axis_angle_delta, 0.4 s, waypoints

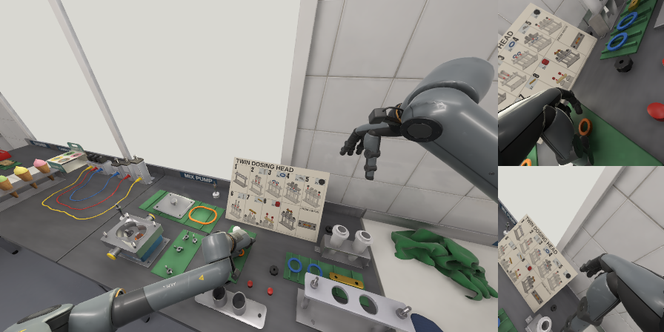R 531 -276 423, 0 0 -100, 100 0 0, 96, tips 17 -13 122, 29 106 123, 6 107 125, -18 107 121. L 504 52 16, 16 13 -98, -74 67 -2, 25, tips 17 -18 108, 27 -75 110, 6 -44 75, -13 -40 66. Base. Camera 139 3 660, 83 3 -55, 4 -100 0

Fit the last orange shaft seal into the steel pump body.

left position: 0.0 0.1 -0.6; rotation: -0.46 -0.89 0.03 0.1; gripper: 2.3; thumb: 0.0 -0.3 0.0; index: 0.0 0.3 0.0; middle: 0.0 0.0 0.0; ring: 0.0 0.0 0.0
base: 0.0 0.0 0.0
